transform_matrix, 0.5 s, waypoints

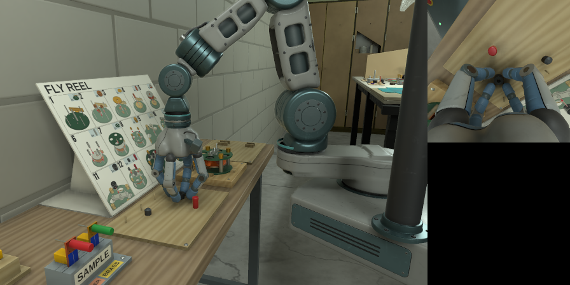R 362 329 18, 0 0 -100, 83 56 0, 30, tips 0 -24 158, 24 0 158, 0 25 158, -24 0 158. Base. Camera -233 713 317, 75 -62 -25, -64 -77 -1
matrix: -0.561 0.828 0.002 0.362 0.828 0.561 -0.004 0.329 -0.004 -0.001 -1.000 0.018; gripper: 0.030; thumb: 0.000 -0.024 0.158; index: 0.024 0.000 0.158; middle: 0.000 0.025 0.158; ring: -0.024 0.000 0.158
base: 0.000 0.000 0.000

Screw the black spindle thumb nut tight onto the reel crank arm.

matrix: -0.561 0.828 0.002 0.362 0.828 0.561 -0.003 0.329 -0.004 -0.001 -1.000 0.016; gripper: 0.015; thumb: 0.000 -0.019 0.158; index: 0.016 0.000 0.158; middle: 0.000 0.018 0.157; ring: -0.014 0.000 0.158
base: 0.000 0.000 0.001
